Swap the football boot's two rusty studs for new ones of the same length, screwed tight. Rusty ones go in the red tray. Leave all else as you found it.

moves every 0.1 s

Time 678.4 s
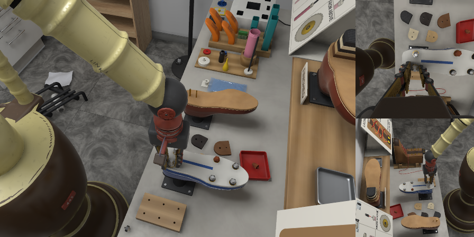C554 R494667333500600500600500491024e422520334

R499498500499442500487
R499498499500442500500
R498498499500445500500
R498499499500464499500
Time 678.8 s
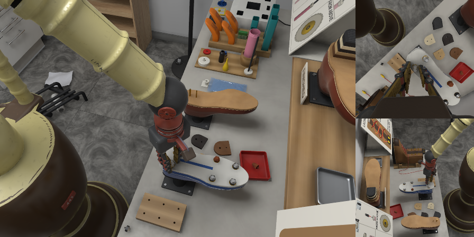C554 R494666333500600500578500563023e422520334

R498498500500489499500
R499498500500520500500
R498498499501544500500
R498498499501556500500
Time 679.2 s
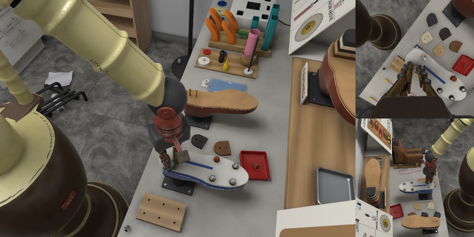C554 R494667333500600500594500533015e421520334

R498498499501558500494
R499498499500558500500
R499498499500558500500
R499498499500558500500
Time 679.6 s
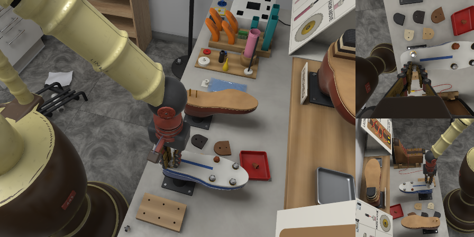C554 R494667333500600500589500455015e421520334

R498498499501559500500
R498498499501559500500
R498498499500558500500
R498498499500558500500
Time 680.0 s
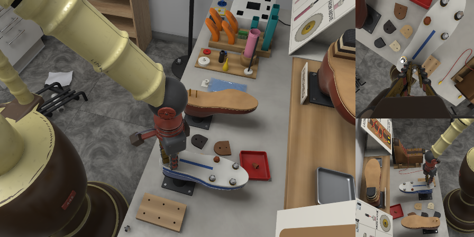C554 R494667333500600500529500404015e421520334

R498498499500558499500
R498498499501558499500
R498498499501558500500
R498498499501559500500
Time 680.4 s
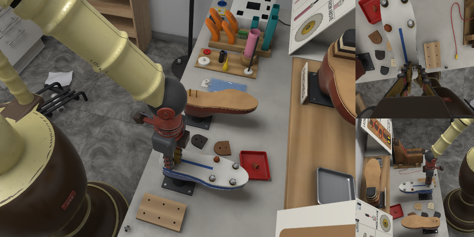C554 R494667333500600500450500413015e421520334

R498498499500559500500
R498498499500558500500
R498499499500558500500
R498499499501558500500
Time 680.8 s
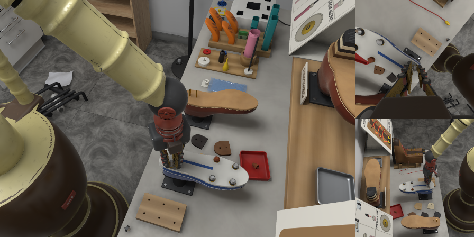C554 R494667333500600500403500477015e422520334

R498499499500558500500
R498499499500558500500
R498499499500558500500
R498499499500558499500
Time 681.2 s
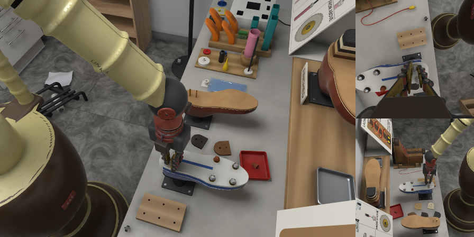C554 R494667333500600500416500554015e422521334

R498499500500558500500
R498499500500558500500
R498499499500555500514
R498499499500536499509
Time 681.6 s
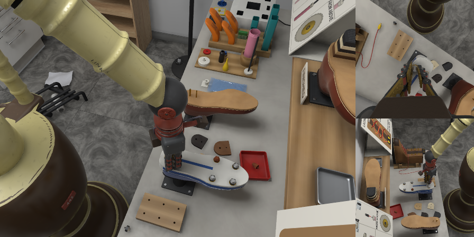C554 R494667333500600500478500597015e422521334

R498499499500515500500
hold
R498499499500500500500
R499498500
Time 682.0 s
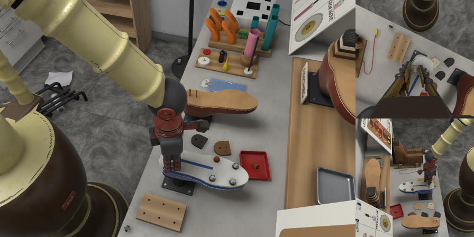C554 R494667333500600500483500599024e422521334

hold
hold
hold
hold
R499498499500478500500
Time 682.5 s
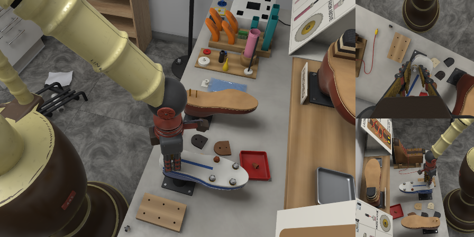C554 R494667334500600500483500599024e422521334

R499498499500455500500
R499498499500443500500
R498499500500442500500
R498499500500442500500
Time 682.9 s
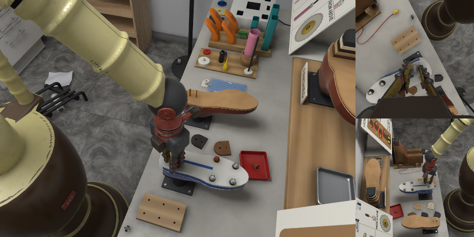C554 R494667333500600500424500565024e422521334

R498498500500442500500
R499498499500443500500
R499498499500443500500
R499499499500442500500
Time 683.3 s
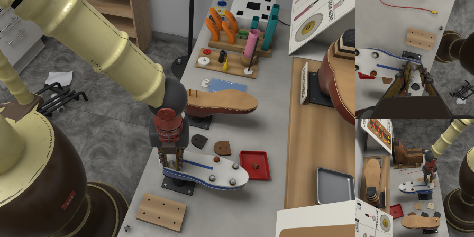C554 R494667333500600500400500491024e422521334

R499498499500442500500
R499498499500442500500
R499498500500442500500
R499499500500442500500
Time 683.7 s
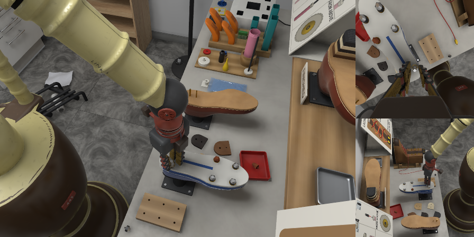C554 R494667333500600500438500422024e422521334

R499499500500443500500
R498498499500443499500
R498498499500442499500
R498498499500442500500
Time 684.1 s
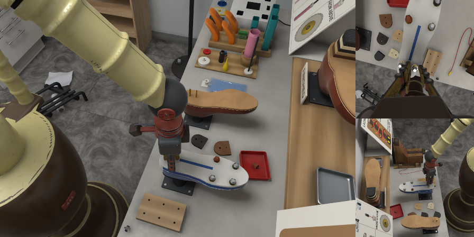C554 R494667333500600501513501401024e422521334

R499498500499442500500
R500498500499442500500
R499499500500442500500
R498499499500443500500
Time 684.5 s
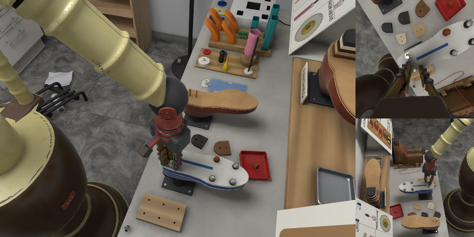C554 R494667334500600500581500441024e422521334

R498498499500443500500
R499498499500442499500
R499498500500442500487
R499499500500442500500
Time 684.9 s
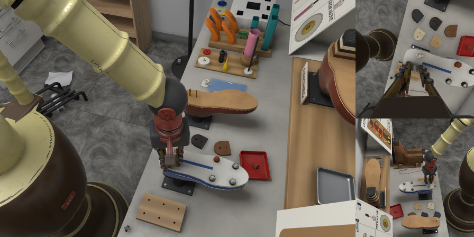C554 R494667333500600500598500517024e422521334

R499498500500446500500
R499498499500465500500
R498498499500489500500
R498498499500520499500
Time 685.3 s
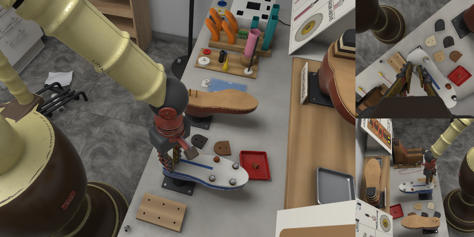C554 R494667333499600500578501563016e422521334

R499499500500543499500
R499499500500555500500
R499499500501558500494
R499499500501558500500
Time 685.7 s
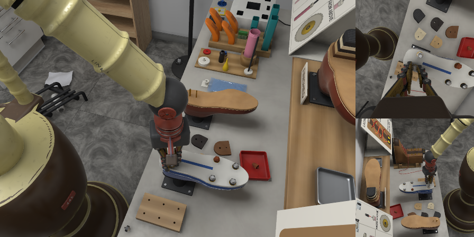C554 R494667333500600500600500500015e422521334

R499499500500558500500
R499499500500558500500
R499499500501558499500
R499499499501557499500
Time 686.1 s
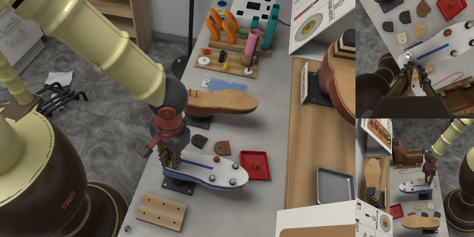C554 R494667333500600500569500428015e422521334

R499499499501557500500
R499499499500558500500
R499499499500558500500
R499499499500558499500
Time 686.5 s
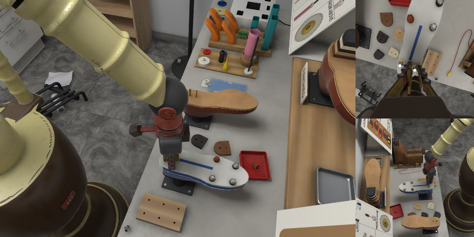C554 R494667333499600500496500400015e422521334

R499499499501558499500
R499499499500558499500
R499499499500558500500
R499499499500557500500
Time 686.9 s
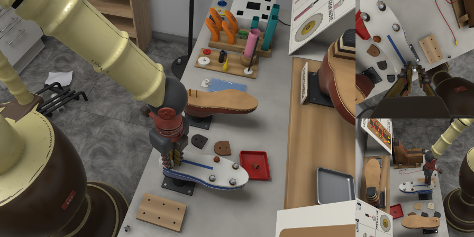C554 R494667334500600500425500433015e422521334

R499499499500557500500
R499499499500558499500
R499499499500558499500
R499499499500558499500
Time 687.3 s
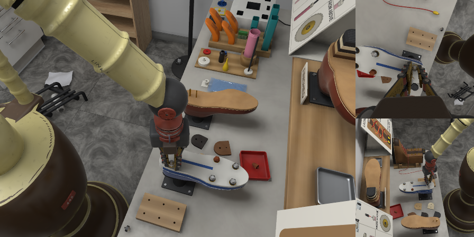C554 R494667334500600500400500508015e422521334

R499499499500557500500
R499499499500557500500
R499499499500558500500
R499499499500558499500
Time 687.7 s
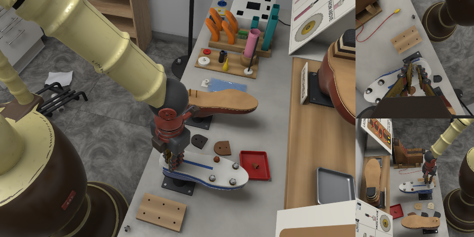C554 R494667334499600500436499577015e422521334

R498499499500554499514
R498499499500535500509
R498499499500515500500
hold
